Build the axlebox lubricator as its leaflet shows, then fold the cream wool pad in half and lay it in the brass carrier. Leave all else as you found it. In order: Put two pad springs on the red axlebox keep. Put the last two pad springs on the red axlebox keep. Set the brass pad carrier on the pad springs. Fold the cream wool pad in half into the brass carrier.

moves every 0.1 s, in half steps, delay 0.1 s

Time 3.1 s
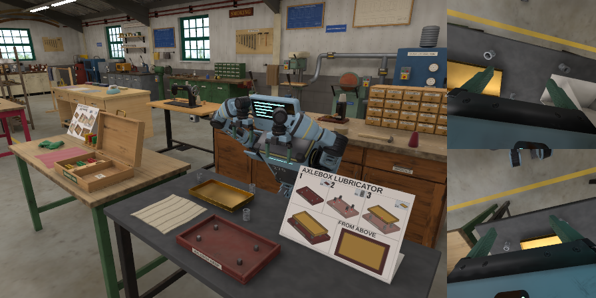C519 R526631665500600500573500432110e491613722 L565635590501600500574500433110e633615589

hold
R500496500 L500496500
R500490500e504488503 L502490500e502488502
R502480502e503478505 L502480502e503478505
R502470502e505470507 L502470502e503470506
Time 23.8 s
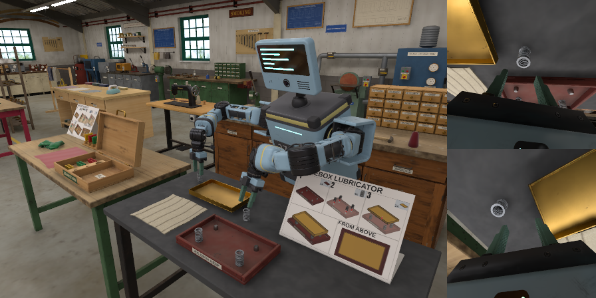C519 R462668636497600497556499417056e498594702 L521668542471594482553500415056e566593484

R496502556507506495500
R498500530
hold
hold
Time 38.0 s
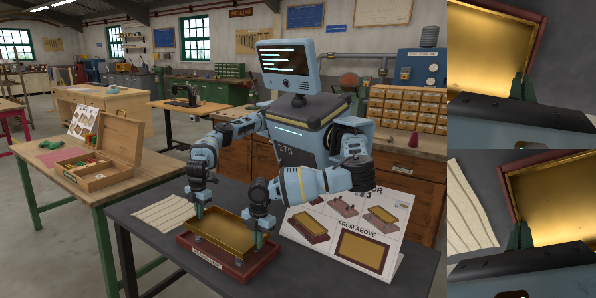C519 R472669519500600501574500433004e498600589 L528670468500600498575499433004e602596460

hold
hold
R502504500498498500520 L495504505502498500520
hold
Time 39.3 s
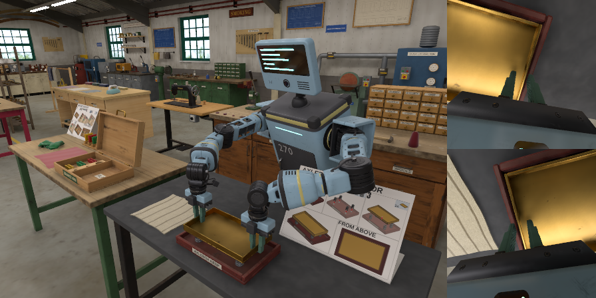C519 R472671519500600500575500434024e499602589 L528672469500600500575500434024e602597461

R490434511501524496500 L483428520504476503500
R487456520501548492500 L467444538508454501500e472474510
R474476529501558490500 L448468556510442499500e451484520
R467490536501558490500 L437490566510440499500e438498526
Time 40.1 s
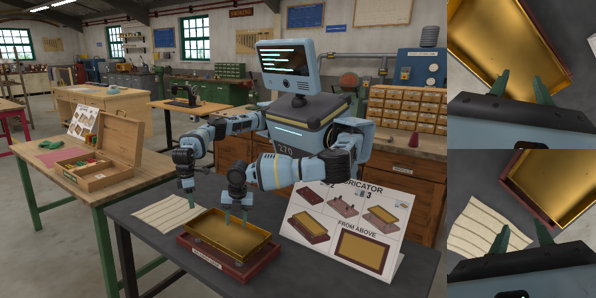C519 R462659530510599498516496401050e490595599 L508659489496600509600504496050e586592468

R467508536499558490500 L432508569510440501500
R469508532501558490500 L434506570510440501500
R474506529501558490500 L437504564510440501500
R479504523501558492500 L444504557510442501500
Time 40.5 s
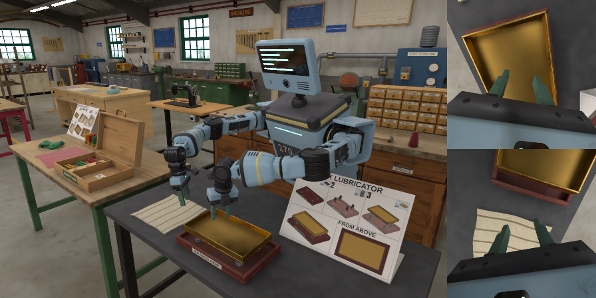C519 R455661538516598492472497404050e486596607 L493661504491599513591503541050e574594476

R484502516501558492500 L455504546510442501500
R488502511501554492500 L467504532510444501500
R493500505499534494500 L484502516506466501500
L495500503502488500500
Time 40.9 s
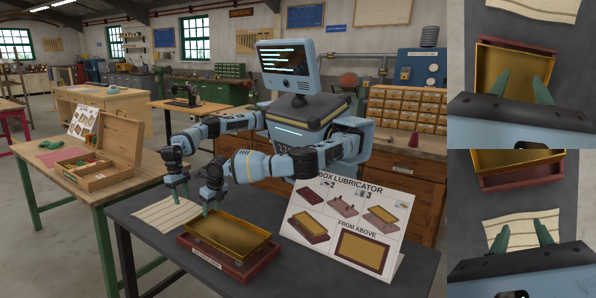C519 R452662541517597486435500424050e483597614 L484662513484598515566499575050e566596484

R500500500500502500500
hold
L500500500
hold
B501497500
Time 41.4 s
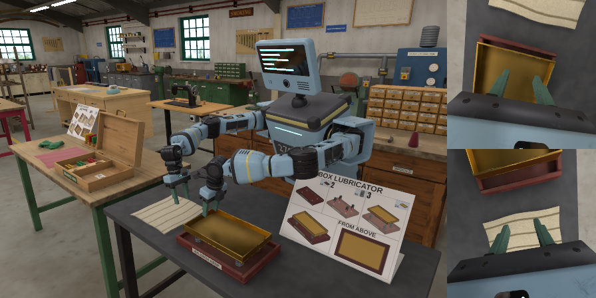C519 R452662541517597485434500425050e483597614 L484662513484598514566500575050e566596484

B502492500
B503486500
B504481500
B505476501
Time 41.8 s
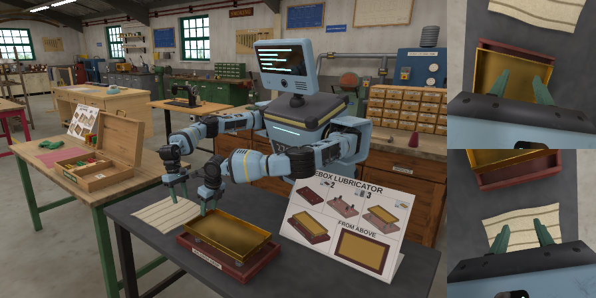C519 R449661544517598486434500425050e480597616 L481662516484598515566500575050e564596486

B506472501
B508468501
B508466500
B508464500
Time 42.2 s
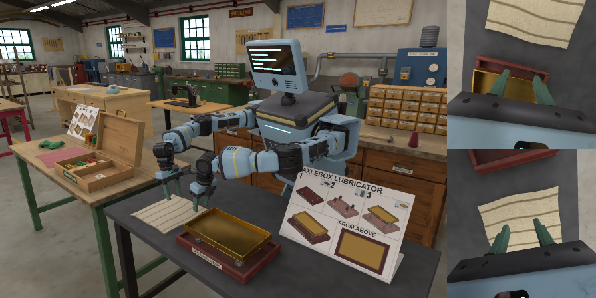C519 R440661553517598486434500424050e472597624 L472661525484598514566500575050e556596494

B508464501
B508465501
B508466501
B508468500
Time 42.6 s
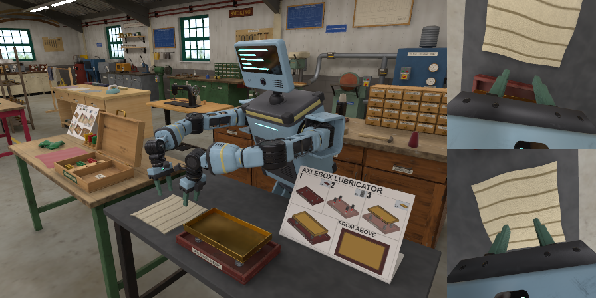C519 R429661564517597486435500424050e460597635 L461662536484598514565500576050e544596505

B507471500
B505475500
R502498498 B504479501
B504485501
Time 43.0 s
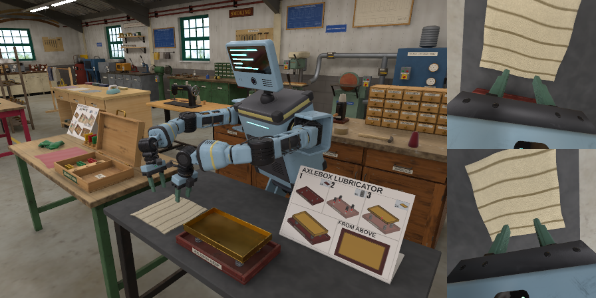C519 R420662572517597486435500424050e451597644 L452662545484598514565500576050e535596514

B503490500
hold
hold
hold
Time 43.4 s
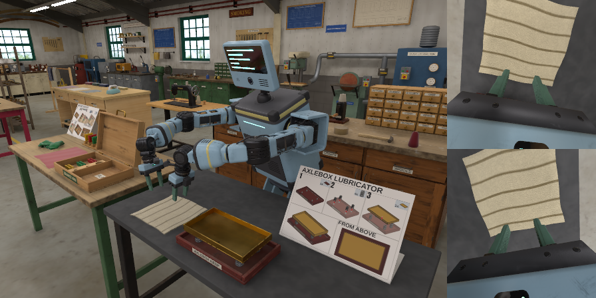C519 R417662575517597486435500424050e447597648 L449662547484598514565500576050e531596518

hold
hold
hold
hold
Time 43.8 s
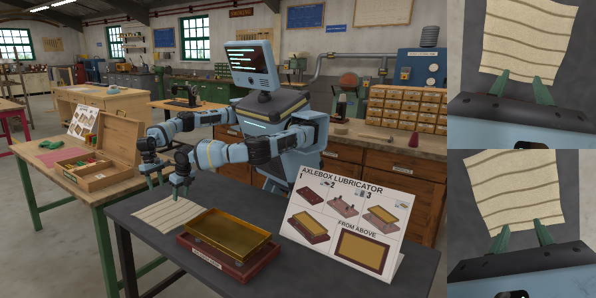C519 R417661574517597486435500424050e447597647 L449662547484598514565500576050e532596518

hold
R499526506 L492522511
R497554510 L483546522
R494574511 L485568518
R495574507 L493574505
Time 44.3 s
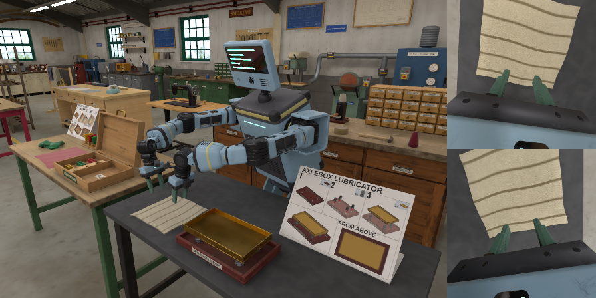C519 R417667576517597486435500424050e447600648 L448667549484598514565500576050e529599520

R499574504 L500580498500500502500
R500568500 L500574500
R500554500500502502500 L500560500
R500536500 L498540500
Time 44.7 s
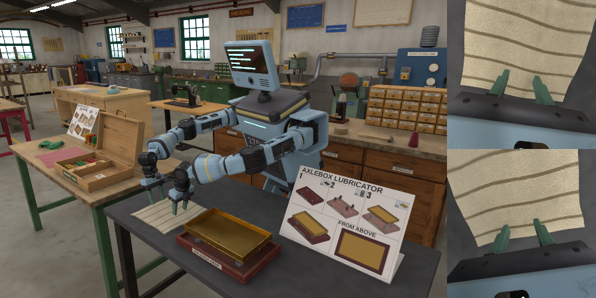C519 R416683577517597486435501424050e449609645 L447683550484598514566500576050e528608523

R500518502 L500520500
hold
hold
L500508502
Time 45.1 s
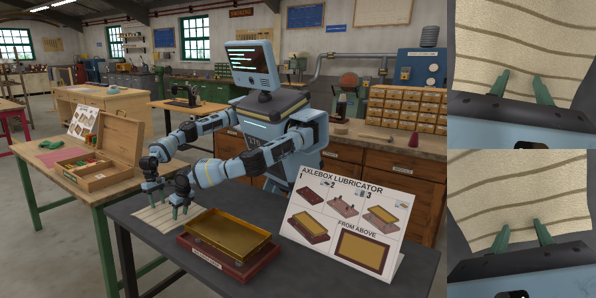C519 R416686577516598485434499425050e450611645 L447687550483598514566500575050e528611525

R500510500500500498490 L500508502500500500490
R500508500500500498490 L500506502500500500490
R500504500500500500490 L500504500500500500490
R498504500500500500490 L498504498500500500490
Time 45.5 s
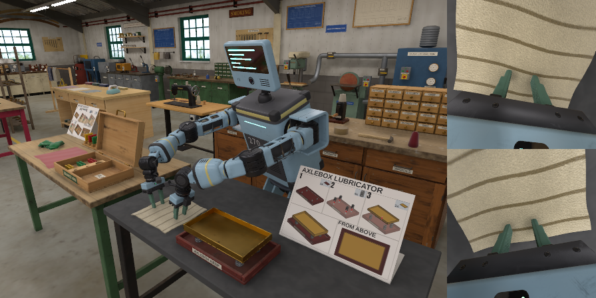C519 R417686577517597485434500425040e450611644 L447687550483598514566500575040e528611524

R498504500500500500490 L498504498500500500490
R500504500500500500490 L500504500500500500490
R500504500500500500490 L500504500500500498490
R500504500500500500490 L500504500500500498490
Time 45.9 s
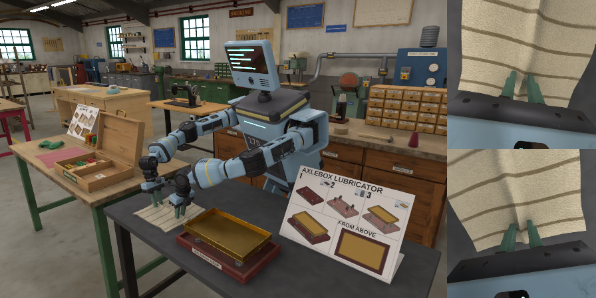C519 R416686577517597485434500425022e450611645 L447687550483597514566501575022e528611524

R500504500500500500490 L500504500500500500490
R500504500500500500493 L502504500500500500493
R500504500500500500494 L500504498500500500494
L500504498
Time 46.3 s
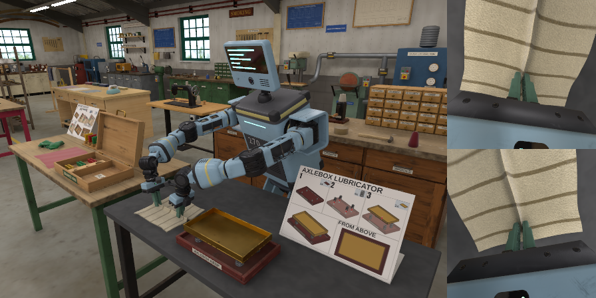C519 R416686577517597485434500425006e450611645 L447687550483597514566500575006e528611524

hold
hold
L500504498500500498490
hold
hold
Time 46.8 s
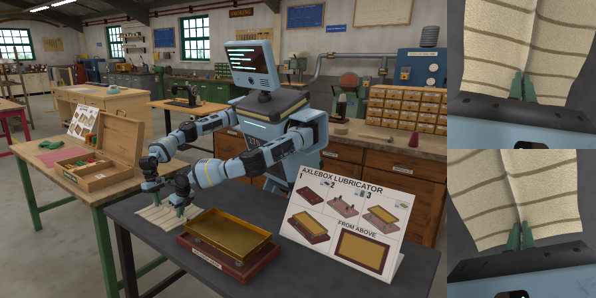C519 R416686577517597485434500425006e450611645 L447687550483597515566500575005e528611524

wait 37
R500472500 L500472498
R500438500 L500438498
R498410500 L500408498
R502402502 L504402501500500500500
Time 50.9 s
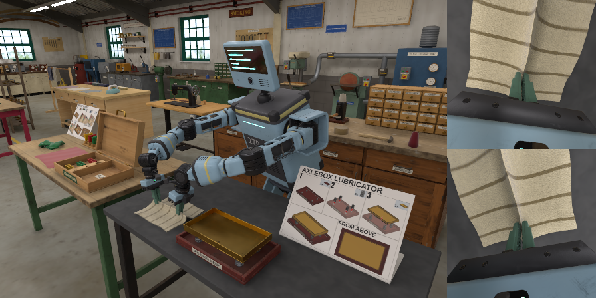C519 R416680576517597485434500425006e448607647 L447681550483597515566500575005e528607523

R503394505497504504500 L500396498495506503500
R505396505495510509500e483428550 L497398494493510507500
R508398501492512511500 L498400486491512509500
R512398489491512509500 L501400476490512511500e519440482
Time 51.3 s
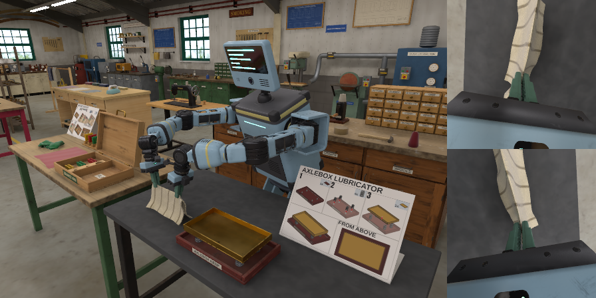C519 R417658577512598482431495427006e445594655 L446659549481597513568504573005e530595519

R518410468491512509500 L506410454490512511500e530446476
R525424447491512509500 L513424433490512511500
R532442426492512511500 L518442414490512511500
R536460416492512511500 L521462404490512511500
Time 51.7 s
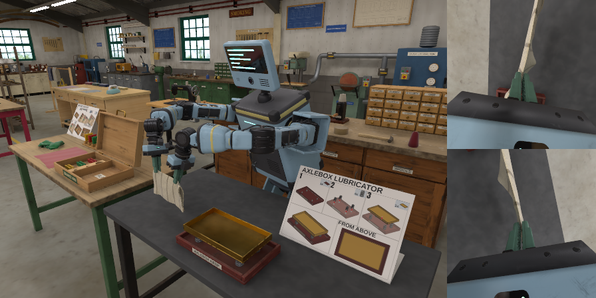C519 R421638571503597474426485435006e445582657 L448639540474596508574515566005e536584514

R536476412490512511500 L522476400490512511500
R536488416490512511500 L519486406490512511500
R529496435490512511500 L514494423490512511500
R522500455491510509500 L508496445491510509500
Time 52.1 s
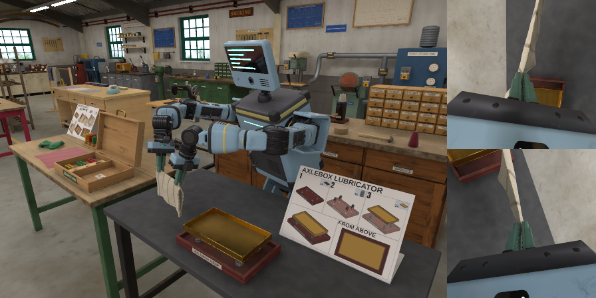C519 R429632552493595469422475443006e450579644 L452633519467594504578525557005e547583506

R511500477493506505500 L504498472493506505500
hold
hold
L498500500
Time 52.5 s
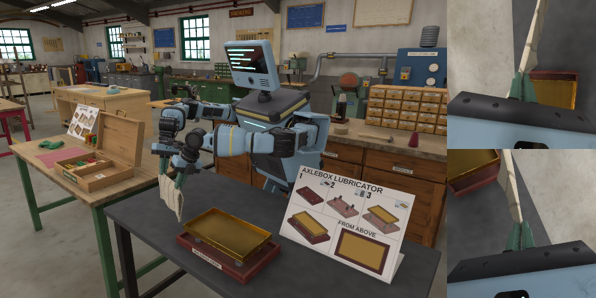C519 R432632546487593465420469448006e452578641 L454633512463593502579531552005e551584503

L500500500500502500500
L500500500
hold
hold
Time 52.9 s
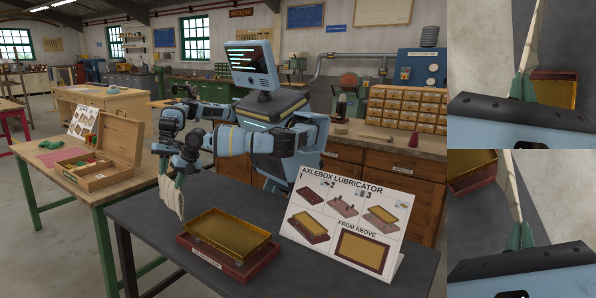C519 R431632546487593465420469448006e452578641 L454633512463593502580531552005e551584503

B500503505
B499510515
B497518528
R507500493502500502500 B496525538
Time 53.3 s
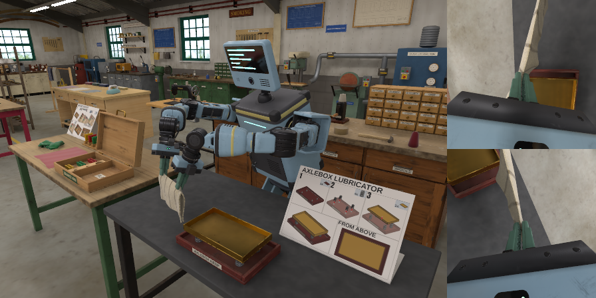C519 R433632543488593464421469447006e453578638 L456633509463593501579531553005e554584501

B496529545
B496531549
R498500502 B495530548
B496527543
